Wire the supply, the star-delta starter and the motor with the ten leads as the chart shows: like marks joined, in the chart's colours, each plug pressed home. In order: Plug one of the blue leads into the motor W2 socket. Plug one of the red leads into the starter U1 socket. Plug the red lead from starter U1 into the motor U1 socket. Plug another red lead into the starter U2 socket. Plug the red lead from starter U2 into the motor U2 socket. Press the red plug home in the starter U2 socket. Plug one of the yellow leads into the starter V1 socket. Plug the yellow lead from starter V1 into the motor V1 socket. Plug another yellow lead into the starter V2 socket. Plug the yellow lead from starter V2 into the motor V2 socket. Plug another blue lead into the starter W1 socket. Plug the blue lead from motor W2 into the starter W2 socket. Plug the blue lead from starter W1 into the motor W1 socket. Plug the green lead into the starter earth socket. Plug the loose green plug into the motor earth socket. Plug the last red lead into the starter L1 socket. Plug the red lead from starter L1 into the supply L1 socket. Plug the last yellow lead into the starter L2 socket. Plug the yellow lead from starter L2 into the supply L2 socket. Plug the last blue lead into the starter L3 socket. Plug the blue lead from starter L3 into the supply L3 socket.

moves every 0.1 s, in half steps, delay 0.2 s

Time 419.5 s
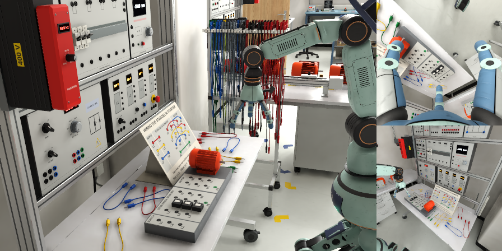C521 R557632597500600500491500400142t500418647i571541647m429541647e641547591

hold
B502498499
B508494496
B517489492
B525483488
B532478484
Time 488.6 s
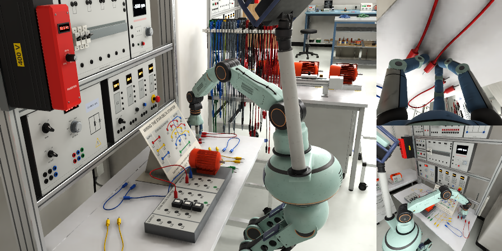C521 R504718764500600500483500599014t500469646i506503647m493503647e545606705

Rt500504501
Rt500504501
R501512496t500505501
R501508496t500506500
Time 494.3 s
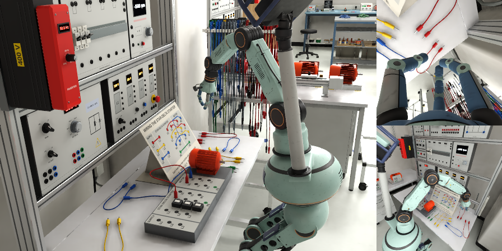C521 R516669763483597518493480598019t500466646i507504647m491505646e563567685

R475612494487516488500
R474604482497506497500
R481582480
R493552489
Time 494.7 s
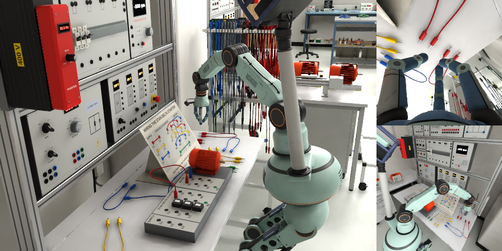C521 R512694764500600500512500599019t500466646i507504647m491505646e552589700

R497526497
hold
R500500500
hold
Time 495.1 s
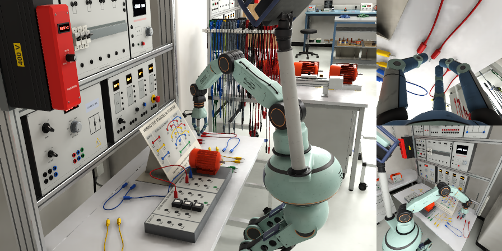C521 R509707762500600500513500599019t500466646i507504647m491505646e548595702

hold
hold
R493520504
R486542506500498500500
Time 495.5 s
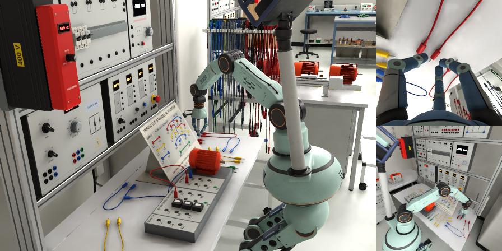C521 R509707762500600500513500599019t500466646i507504647m491505646e548595702

R488546505
R496538501
R500528500
R500520500
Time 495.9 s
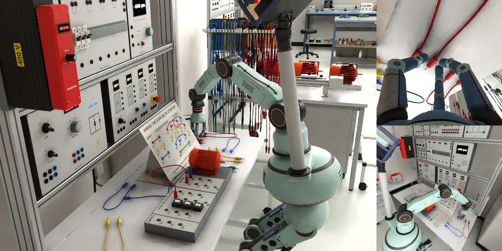C521 R507715762500600500512500599019t500466646i507504647m491505646e546601704

R500512500
hold
Rt500501501i501500501m501501501
Ri502501501
Rt500504500i497498500m504498500
